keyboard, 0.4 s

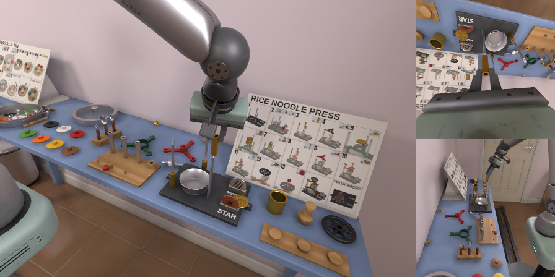R 42 250 436, 6 89 46, -99 0 14, 17. Base. Camera 490, 5 51 86, 100 -9 0

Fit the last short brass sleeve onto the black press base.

> f19 x17
